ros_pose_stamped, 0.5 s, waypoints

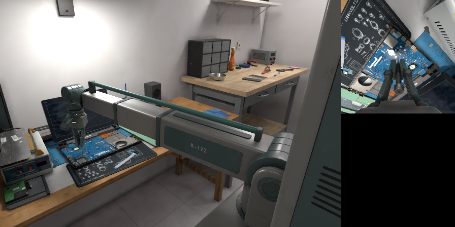R 815 169 83, -1 3 -100, 74 68 1, 9. Base. Camera -76 458 576, 67 -63 -38, -68 -73 1
pose: {position: {x: 0.8151, y: 0.1686, z: 0.0831}, orientation: {x: -0.403, y: -0.915, z: -0.012, w: 0.009}}
gripper: {position: 0.0095}
base: {forward: 0.0000, left: 0.0000, turn_left: 0.000}

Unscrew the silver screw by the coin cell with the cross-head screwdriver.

pose: {position: {x: 0.8110, y: 0.1697, z: 0.0771}, orientation: {x: -0.175, y: -0.984, z: -0.011, w: 0.017}}
gripper: {position: 0.0003}
